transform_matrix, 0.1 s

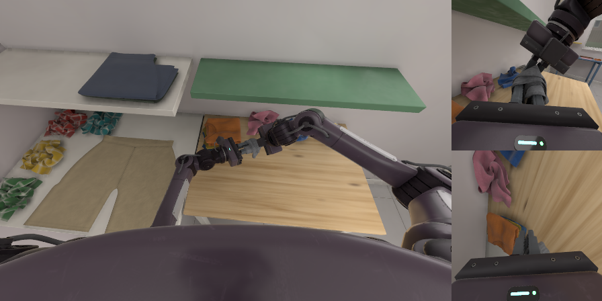R 531 -151 160, 42 18 -89, -83 -33 -46, 6. L 510 -114 174, 37 -93 -7, -93 -37 2, 14. Base. Head 0 58. Camera 124 -2 756, 53 0 -85, 0 -100 0
right matrix: 0.375 -0.826 0.421 0.531 -0.927 -0.330 0.177 -0.151 -0.007 -0.456 -0.890 0.160; gripper: 0.006
left matrix: 0.046 -0.929 0.368 0.510 -0.053 -0.370 -0.927 -0.114 0.998 0.023 -0.066 0.174; gripper: 0.014
base: 0.000 0.000 0.000
head: -0.001 1.013

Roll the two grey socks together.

right matrix: 0.375 -0.826 0.421 0.531 -0.927 -0.330 0.177 -0.152 -0.007 -0.457 -0.890 0.160; gripper: 0.007
left matrix: 0.046 -0.929 0.368 0.510 -0.052 -0.370 -0.928 -0.114 0.998 0.024 -0.066 0.174
